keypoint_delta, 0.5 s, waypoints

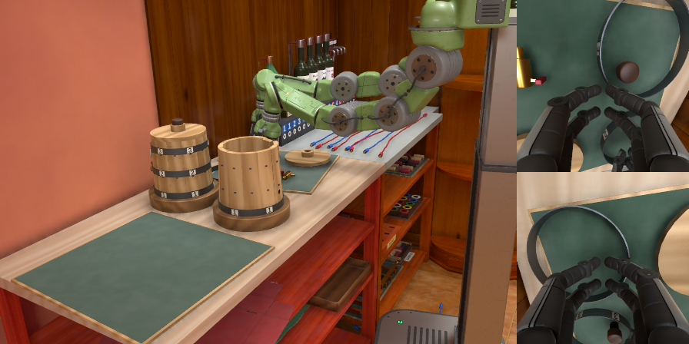R -9 577 1923, -6 100 3, 89 7 -46, 4, tips 18 -10 147, 18 10 146, -18 11 146, -18 -10 147. L -15 577 1757, -23 97 10, -89 -25 37, 5, tips 19 10 146, 18 -10 147, -18 -10 146, -18 10 146. Base. Camera 643, -2 34 94, 100 5 0

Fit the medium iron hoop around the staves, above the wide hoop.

R500503500496500503504500499t500500500i500500500m500500500r500500500 L500504499504502499495499502t500501500i500499500m500500501r500499500 B500500500
